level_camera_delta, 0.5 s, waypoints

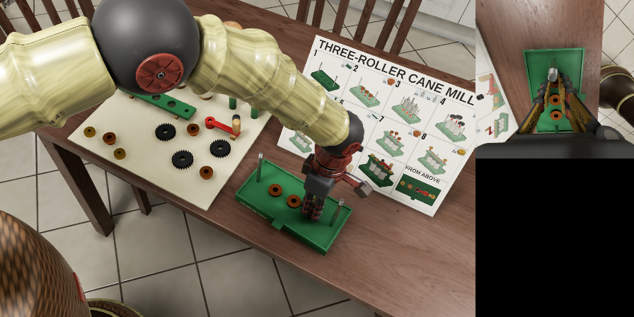R 188 846 457, 0 100 0, -58 0 -82, 17. Camera 898, 1 82 57, 100 -1 0

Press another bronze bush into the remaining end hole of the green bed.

R500507499500500500499
